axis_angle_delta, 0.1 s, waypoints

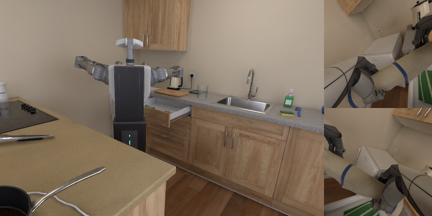R 625 -91 1054, 7 13 -99, 100 0 7, 31, tips 14 24 134, 25 72 136, 6 70 135, -11 71 132. L 627 85 1053, 6 -13 -99, -100 1 -6, 30, tips 15 -27 134, 25 -73 135, 7 -72 135, -11 -73 132. Base. Camera -1479 -46 1400, 95 -13 -28, -13 -99 4

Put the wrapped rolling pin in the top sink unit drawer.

right position: 0.0 0.0 0.0; rotation: -0.60 -0.47 0.65 0.3; gripper: 1.6; thumb: 0.1 0.8 -0.1; index: 0.0 -0.5 -0.1; middle: 0.0 -0.2 0.0; ring: 0.0 -0.1 0.0
left position: 0.0 0.0 0.1; rotation: 0.44 -0.30 0.85 0.3; gripper: 1.5; thumb: 0.2 -2.3 -0.6; index: -0.1 1.4 -0.4; middle: -0.1 0.8 -0.3; ring: 0.0 0.5 -0.2
base: 0.3 0.4 -2.2
